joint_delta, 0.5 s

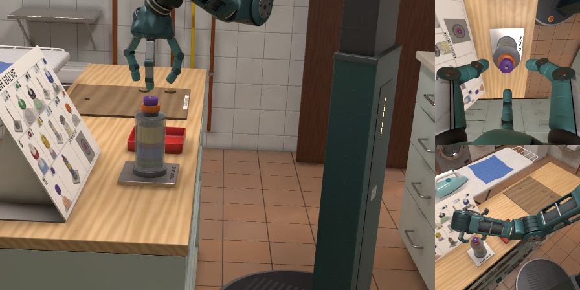R joints -80 35 81 -42 -106 -111, 232 465 233, 0 0 -100, -100 7 0, 70, tips 0 -43 153, 37 22 152, -37 21 153. Torso joints 786. Base. Camera -610 1795 618, 43 -84 -32, -88 -46 4

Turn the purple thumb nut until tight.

R502422709556514261500t500500500i499499500m500501500 B500500500
